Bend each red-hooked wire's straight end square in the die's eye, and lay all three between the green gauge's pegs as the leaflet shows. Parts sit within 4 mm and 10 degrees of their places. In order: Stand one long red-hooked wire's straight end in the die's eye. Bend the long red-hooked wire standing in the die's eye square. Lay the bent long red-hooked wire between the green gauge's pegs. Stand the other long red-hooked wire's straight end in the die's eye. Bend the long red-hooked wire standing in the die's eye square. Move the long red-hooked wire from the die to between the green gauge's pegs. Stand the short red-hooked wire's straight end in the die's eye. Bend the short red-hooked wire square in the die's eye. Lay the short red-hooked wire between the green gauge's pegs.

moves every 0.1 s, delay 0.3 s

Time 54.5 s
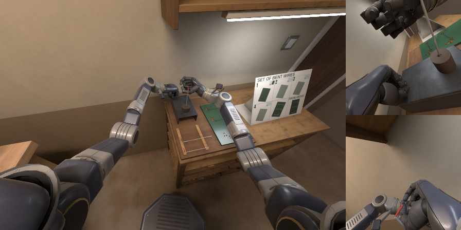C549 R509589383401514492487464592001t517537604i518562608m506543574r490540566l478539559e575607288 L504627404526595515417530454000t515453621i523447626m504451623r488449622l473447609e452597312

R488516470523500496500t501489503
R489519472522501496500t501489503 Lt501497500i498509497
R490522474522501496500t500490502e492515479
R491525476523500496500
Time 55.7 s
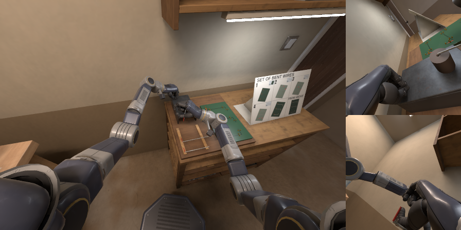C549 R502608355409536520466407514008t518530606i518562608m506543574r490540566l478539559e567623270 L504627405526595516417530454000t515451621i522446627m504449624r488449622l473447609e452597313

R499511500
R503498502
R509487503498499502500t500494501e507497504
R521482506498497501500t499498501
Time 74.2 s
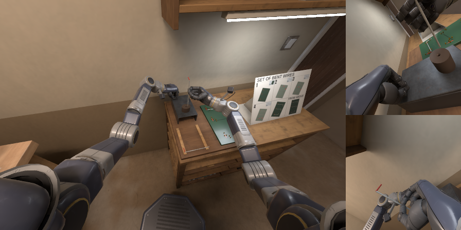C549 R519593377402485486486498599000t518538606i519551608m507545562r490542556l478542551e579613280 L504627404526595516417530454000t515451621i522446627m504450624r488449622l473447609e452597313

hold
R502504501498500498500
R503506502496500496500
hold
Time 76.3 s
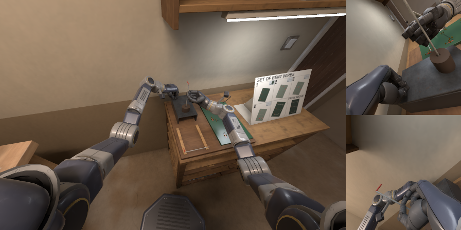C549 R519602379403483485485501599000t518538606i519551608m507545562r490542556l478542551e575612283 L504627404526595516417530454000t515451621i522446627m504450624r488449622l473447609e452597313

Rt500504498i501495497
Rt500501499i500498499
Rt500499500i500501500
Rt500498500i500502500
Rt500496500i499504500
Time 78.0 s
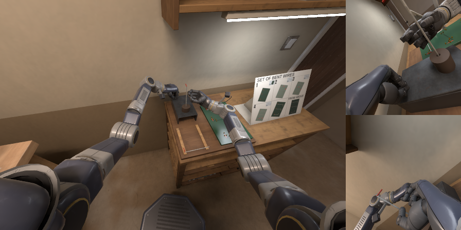C549 R521603381402485485485499599007t517531606i518563608m506544573r490540564l479539559e576609286 L504627404526595516417530454000t515451621i522446627m504450624r488449622l473447609e452597313

R475483504508502492500
R481487491508502494500
R487492480511502496500
R491497472514501497500
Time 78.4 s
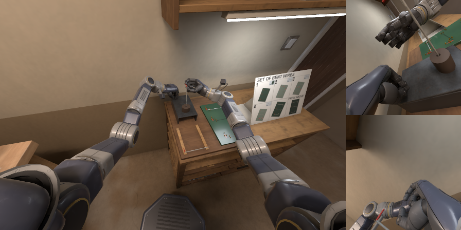C549 R515593393401501487487486598007t517531606i518563608m506544574r490540566l479539560e573598298 L504627404526595516417530454000t515451621i522446627m504450624r488449622l473447609e452597313

R493500469518500496500
R491502466521498495500
R488506464523499494500t501493502e498521477
R488509466523500495500t501491502
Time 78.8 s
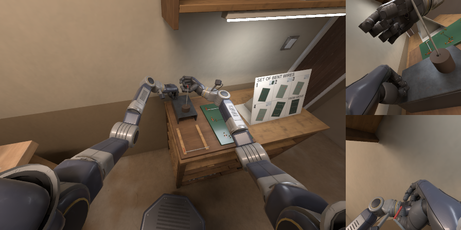C549 R509589386401510491488471595003t517535605i518563608m506544574r490540566l479539560e574605291 L504627404526595516417530454000t515451621i522446627m504450624r488449622l473447609e452597313

R488513469523500496500t501490502
R489516471523501496500t501489503
R490520472522501496500t501489502
R491522474522501496500
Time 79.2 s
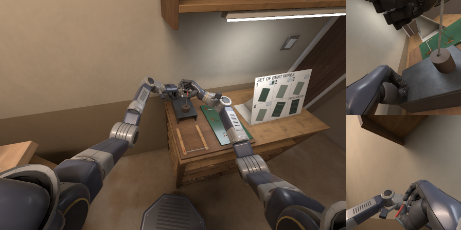C549 R506590373403522494483442580001t517537605i518563608m506544574r490540566l479539560e573613283 L504627404526595516416530454000t515451621i522446627m504450624r488449622l473447609e452597312

R491525477523501496500t501491501
R491527479523500496500t500492501
R492530481522500496500
R493532484522500497500e494508488
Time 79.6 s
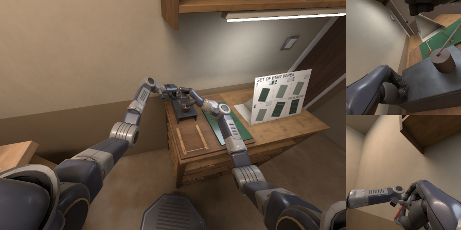C549 R504595363405530504477420555006t518532606i518563608m506544574r490540566l479539560e570619276 L504627404526595516417530454000t515451621i522446627m504450624r488449622l473447609e452597313

R495533487522500497500t499493500e496505491
R496533490521500497500
R496530494518500498500
R497526497514500499500t499493500
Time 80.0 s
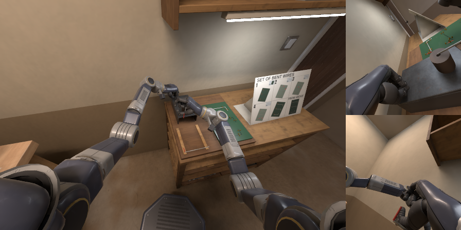C549 R502603357407535513470409529008t518531605i518563608m506544574r490540566l479539560e568622271 L504627404526595516417530454000t515451621i522446627m504450624r488449622l473447609e452597313

R499519499508500501500
R500511501
R503498502499499502500t500493501
R509487504498498502500
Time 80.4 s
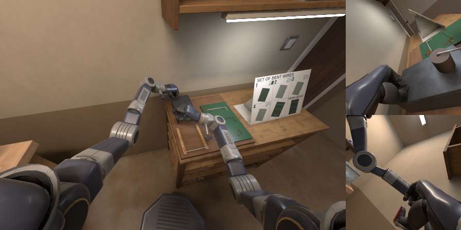C549 R501613354410536524463407501008t518530605i518563608m506544574r490540566l479539560e567623270 L504627405526595516417530454000t515451621i522446627m504450624r488449622l473447609e452596314

R522482506498497501500t500496501
R532487507497496499500t500505500
R534502508497496499500t500508500
R530516510497496499500
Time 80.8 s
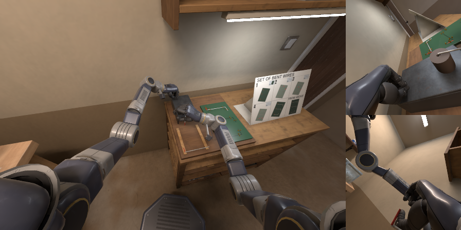C549 R503612354410536525462407498015t517524605i518563608m506544574r490540566l479539560e567623270 L504627404526595516417530454000t515451621i522446627m504450624r488449622l473447609e452596313

R523525509497497498500t500504500
R517527508498498498500
R509518505
Rt500500501
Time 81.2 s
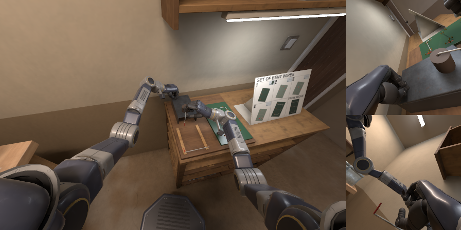C549 R515611356410538519461408499010t517529605i518563608m506544574r490540566l479539560e572618276 L504627404526595516417530454000t515451621i522446627m504450624r488449622l473447609e452597313

R500501500
hold
R499501501500499500500
R496503502498495499500
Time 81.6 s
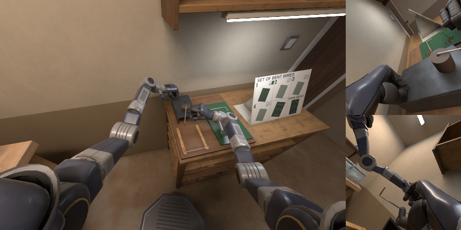C549 R521619358410540516460409500007t517531606i518563608m506544574r490540566l479539560e573616280 L504627404526595516417530454000t515451621i522446627m504450624r488449622l473447609e452597313

R494505502497491499500
R492505502497493499500
R491504502498496500500
R492504501
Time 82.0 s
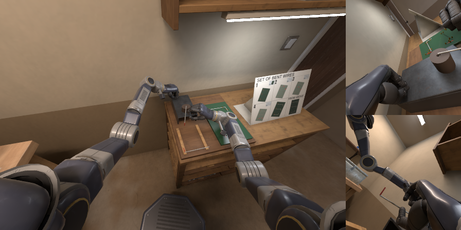C549 R520620359410541512459409500007t517531606i518563608m506544574r490540566l479539560e573614282 L504627404526595516417530454000t515451621i522446627m504450624r488449622l473447609e452597313

R493504501e500499502
R496503500e502500500
hold
hold
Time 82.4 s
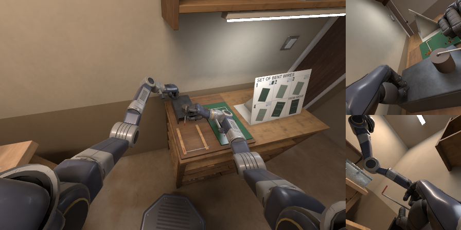C549 R517622359409541504459409499007t517531606i518563608m506544574r490540566l479539560e571610287 L504627404526595516417530454000t515451621i522446627m504450624r488449622l473447609e452597313

hold
Rt500505500i500495500
hold
Ri500495500
Ri501495500
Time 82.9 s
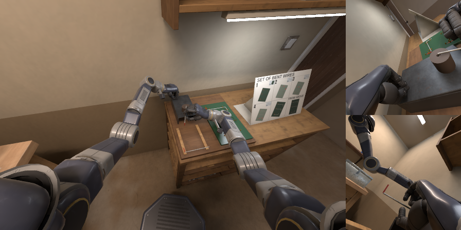C549 R516622359409541504459409499007t517531606i518563608m506544574r490540566l479539560e572610287 L504627404526595516417530454000t515451621i522446627m504450624r488449622l473447609e452597313

Ri501495500
Rt500501500i501495500
Rt500502500i500495500
Rt500503500
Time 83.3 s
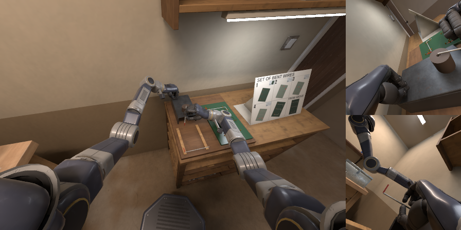C549 R516622359409541504459409499000t517536606i518558608m506544574r490540566l479539560e572610287 L504627404526595516417530454000t515451621i522446627m504450624r488449622l473447609e452597313

Rt500504500i500501500
Rt500504500
R499501501t500501499i500497498
Rt501502497i501494497m500500498r500501498l500500498
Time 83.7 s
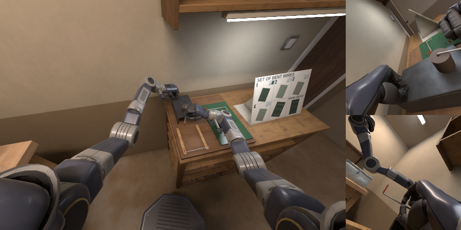C549 R516622359409541504459409499000t517538607i519553608m506544574r490540566l479539560e572610287 L504627404526595516417530454000t515451621i522446627m504450624r488449622l473447609e452597313

Ri501493497m500500497r500500497
Rt500504498m500500497r500500497l501500497
Rt500505498i501494497m500500497r500500497
Rt500505497m500500497r500500497l501501498
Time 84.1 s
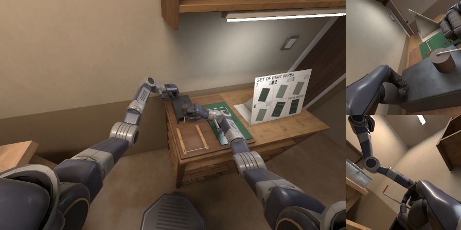C549 R516622359409541504459409499000t518540606i519553608m506544574r490540566l479539559e571610287 L504627404526595516417530454000t515451621i522446627m504450624r488449622l473447609e452597313

R500499500499500500500m500500497r500500497l501500498
R500496501496500500500m500500497r500500497l500500498
R500491501495500501500
R500486500497500501500m500500497r500501497l500500498
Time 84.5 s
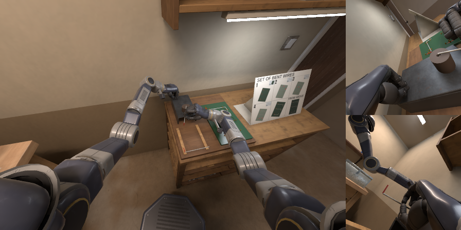C549 R516622359409541504459409499000t518539606i519553608m506544570r490540562l479540556e572610287 L504627404526595516417530454000t515451621i522446627m504450624r488449622l473447609e452597313

R500485500498500500500
R500484500m500500497l500501498
R500483500
R501481501m500501498r499501499l500501499
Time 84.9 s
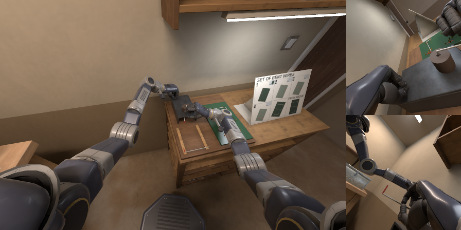C549 R516618359409541502459409504000t518539606i519552608m506544566r490540559l479540554e572611286 L504627404526595516417530454000t515451621i522446627m504450624r488449622l473447609e452597313

R508482502497503497500
R520485504492507489500
R530490506488510484500r500502499l500501499
R534493507487512482500e527494491
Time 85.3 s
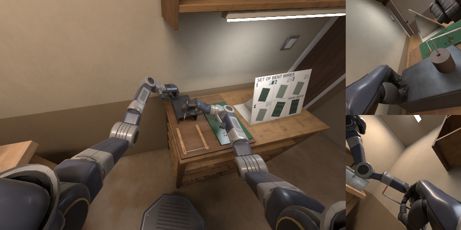C549 R516611359409541502459409505000t518539606i519552608m506544563r490541557l478541552e573612285 L504627404526595516417530454000t515451621i522446627m504450624r488449622l473447609e452597313

R534494507487512481500
R534495507486512481500
R533497507486512482500
R533499508486513482500
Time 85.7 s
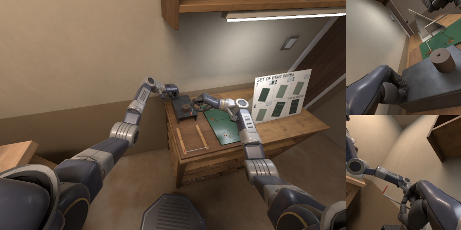C549 R528606361420560506443422525000t518539606i519552608m506545563r490543556l478542551e582611281 L504627404526595516417530454000t515451621i522446627m504450624r488449622l473447609e452597313

R533504508487514482500
R534510508487516483500e520485498
R533516508488517485500e517488495
R533522508489519486500
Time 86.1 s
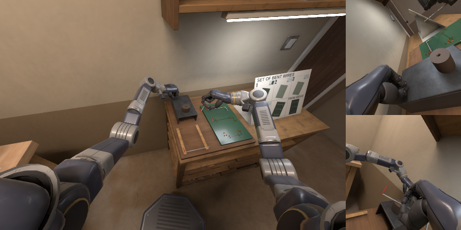C549 R543606364442581504432448552000t518539606i519552608m506545563r490543556l478542551e592605280 L504627404526595516417530454000t515451621i522446627m504450624r488449622l473447609e452597313

R532527507490520487500
R531531507490520487500
R531533507491520488500
R529533507492520489500
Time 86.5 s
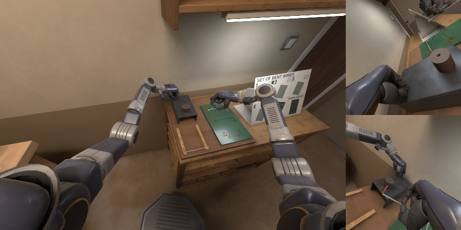C549 R559613367463593500440476576000t518539606i519552608m506545563r490543556l478542551e599600278 L504627404526595516417530454000t515451621i522446627m504450624r488449622l473447609e452597313

R525531506493517490500
R520529505494514492500
R513522503496509494500e501500500
R505510502
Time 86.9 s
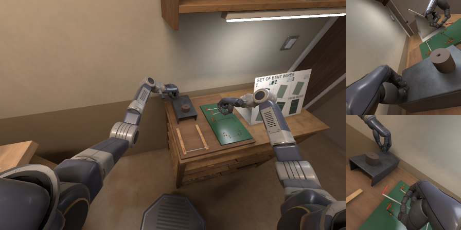C549 R574627370479598495464497593000t518539606i519552608m506545563r490543556l478542551e601601275 L504627404526595516417530454000t515451621i522446627m504450624r488449622l473447609e452597313

R501502501500501499500
hold
hold
R499507499
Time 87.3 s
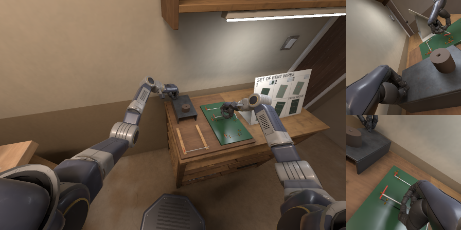C549 R580636371486599491477505597000t518539606i519552608m506545563r490543556l478542551e601601275 L504627404526595516417530454000t515451621i522446627m504450624r488449622l473447609e452597313

R498514498500501500500
R499514499
R499511500
R499510501
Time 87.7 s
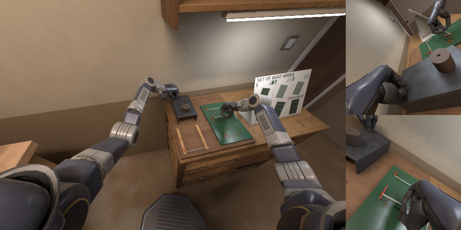C549 R580637371486599492478505597000t518539606i519552608m506545563r490543556l478542551e601601275 L504627404526595516417530454000t515451621i522446627m504450624r488449622l473447609e452597313

R500510501
R500507500
hold
hold
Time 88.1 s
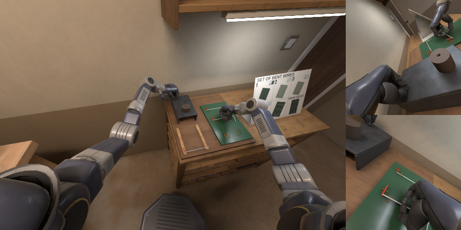C549 R580642370486599492479505598000t518539606i519552608m506545563r490543556l478542551e599604274 L504627404526595516417530454000t515451621i522446627m504450624r488449622l473447609e452597313

hold
Rt500503499i500497498
Rt500499500i500500501
Rt500498500i500502500
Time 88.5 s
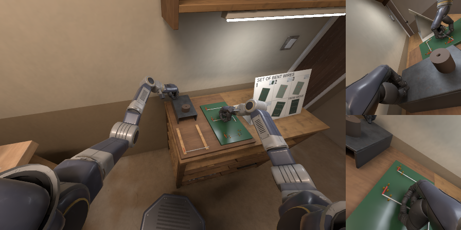C549 R580644370486599492479505598000t517539606i519552608m506545563r490543556l478542551e599604273 L504627404526595516417530454000t515451621i522446627m504450624r488449622l473447609e452597313

Rt500497500i500503500
Rt500496500i499505500
Rt500493501i499509500m500499504r500498503l500499503
Rt500495501m500499506r500499503
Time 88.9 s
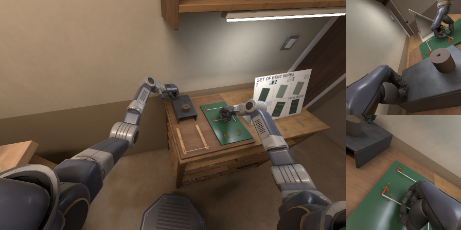C549 R580644370486599492479505598000t517538606i519552609m506545563r490543556l478542551e599604273 L504627404526595516417530454000t515451621i522446627m504450624r488449622l473447609e452597313

Rt500497500m500500506r500498506l501498506
Rm500500506r500499503l501499503
Rm500500505l500500503
R499496501m500499504r500500502l500500502
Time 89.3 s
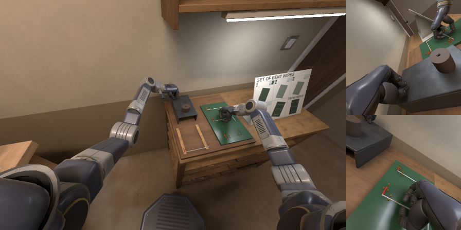C549 R580644370486599492479505598006t517532607i518561608m506544566r490542558l478541553e599604273 L504627404526595516417530454000t515451621i522446627m504450624r488449622l473447609e452597313

R500487501m500500502
R497478498m500500501r500500502
R492471493m500500501r500500502l501500501
R482474484r500500502e506499492
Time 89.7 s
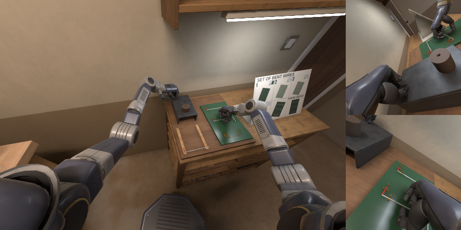C549 R580643370486599492479505598007t517531606i518563608m506544573r490541562l478540557e599604274 L504627404526595516417530454000t515451621i522446627m504450624r488449622l473447609e452597313

R470486472501500499500
R463496464r500499501l500499501
R461499462501499500500r500499501
R460500462501499499500
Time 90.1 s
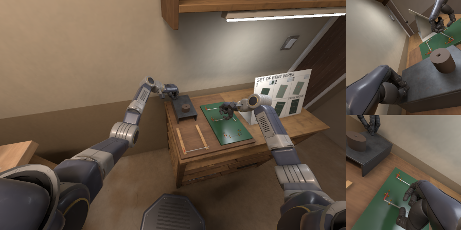C549 R576632367486599492479505598007t517531606i518563608m506543574r490541565l479540559e601603272 L504627404526595516417530454000t515451621i522446627m504450624r488449622l473447609e452597313

R460501462e488518480
R460501463500500499500e487516482
R460500463e484516483
R460500462501499499500e482516484
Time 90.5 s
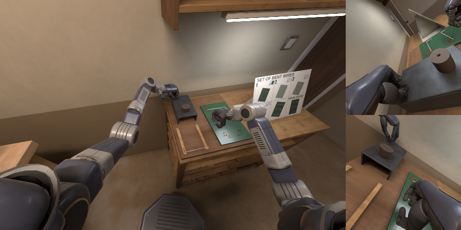C549 R559631350488599495479502598007t517531606i518563608m506543574r490540566l478539560e597612262 L504627404526595516417530454000t515451621i522446627m504450624r488449622l473447609e452597313

R461500462
R462502464500500499500
R464505466500500499500
R473513474e479511476
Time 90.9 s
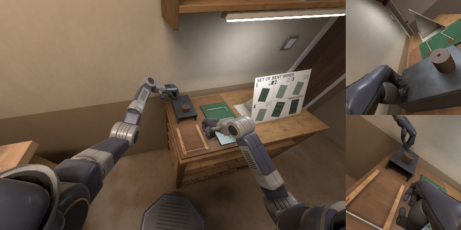C549 R544631335489599496479501598007t517531606i518563608m506543574r490540566l478539560e590620254 L504627404526595516417530454000t515451621i522446627m504450624r488449622l473447609e452597313

R486524486e489506472
R495524495500499500500e498502479
R499512499
R500503500
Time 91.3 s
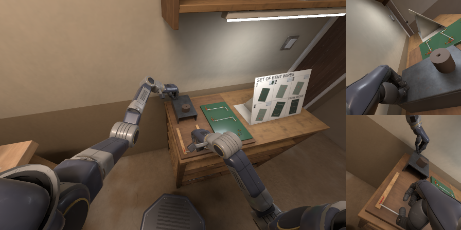C549 R527633319490600498479500598007t517531606i518563608m506543574r490540566l478539560e580626245 L504627404526595516417530454000t515451621i522446627m504450624r488449622l473447609e452596313

hold
hold
R500506501
R501512502
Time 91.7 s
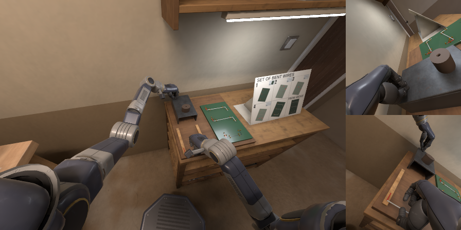C549 R526640317490600498478500597007t517531606i518563608m506543574r490540566l478539560e579626240 L504627404526595516417530454000t515451621i522446627m504450624r488449622l473447609e452596313

R501514502
R500513500
R500508500
hold
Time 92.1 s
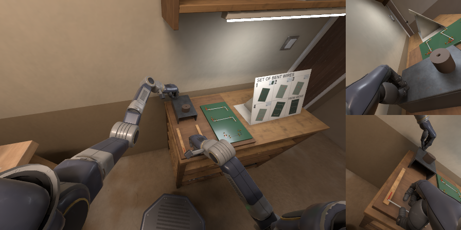C549 R526642318491600498478500597007t517531606i518563608m506543574r490540566l478539560e581626239 L504627404526595516417530454000t515451621i522446627m504450624r488449622l473447609e452596313

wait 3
Rt500504500i500495499
Rt500505500
Ri500495500
Ri500495500
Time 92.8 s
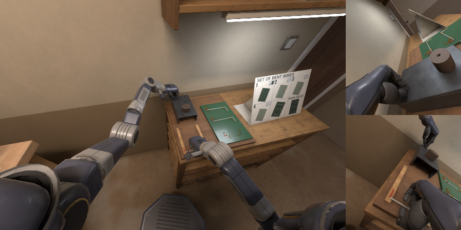C549 R526646318490600498478500597007t517531606i518563608m506543574r490540566l478539560e583625238 L504627404526595516417530454000t515451621i522446627m504450624r488449622l473447609e452596313

Ri500495500
Rt500501500i500495500
Rt500502500i500496500
Rt500503500
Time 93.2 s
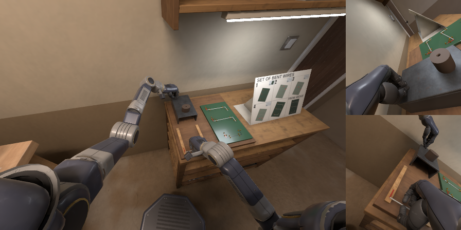C549 R526646318490600498478500597000t517536606i518557608m507543574r490540566l478539560e583625238 L504627404526595516417530454000t515451621i522446627m504450624r488449622l473447609e452596313

Rt500504500
Rt501501499i501498498
Rt501502498i501496497m500500498r500501498l500501498
Rm500500497r500500497l501500497
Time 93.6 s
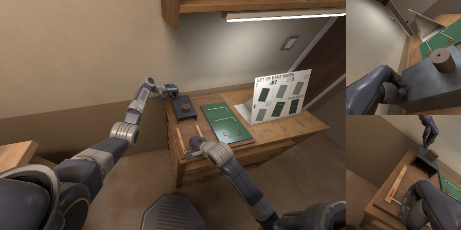C549 R526646318490600498478500597000t517537606i519552608m507543574r490540566l478539560e583625238 L504627404526595516417530454000t515451621i522446627m504450624r488449622l473447609e452596313

R500500500t500503498i500496498m500500497r500500497l501500497
R500494500t500504499i501495498m500500497r500500497l501501497
R501487501500501501500t500504498m500500497r500500497l501500498
R500476504500502504500t500505498i501494497m500500497r500500497l500500498
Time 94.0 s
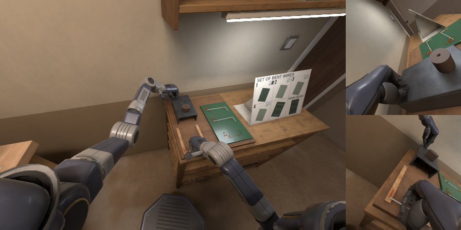C549 R526646318490600498478500597000t518538606i519552607m507543572r490540564l479539557e583625238 L504627404526595516417530454000t515451621i522446627m504450624r488449622l473447609e452596313

R500468508500503508500t501506497m500500497r500500497l500500498
R500465514501505514500
R501465520502508520500m500500497r500501498l500501498
R502465523502510524500
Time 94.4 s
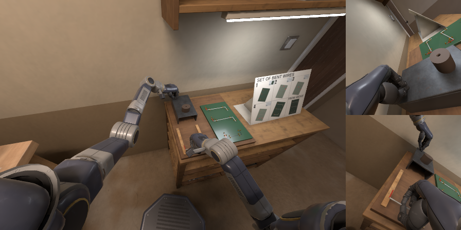C549 R526637319486599498480499598000t518538606i519551608m507544568r490540560l479539555e579626239 L504627404526595516417530454000t515451621i522446627m504450624r488449622l473447609e452596313

R502466523502510525500m500500497r500501498l500501498
R501466523502510524500
R500466523502510524500
R500468524502510525500m500501499r499501499l500501499
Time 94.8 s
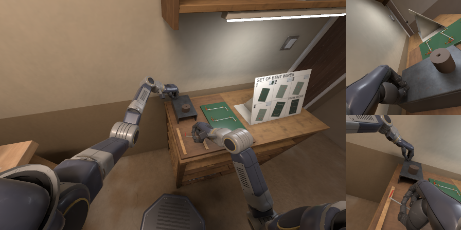C549 R525621327456590504494492599000t518538606i519551608m507544565r490541558l479540552e576627244 L504627404526595516417530454000t515451621i522446627m504450624r488449622l473447609e452596313

R500471526502509525500e502499506
R499475530502506525500e504497508
R498480534502503526500e503497510
R497486538502501526500
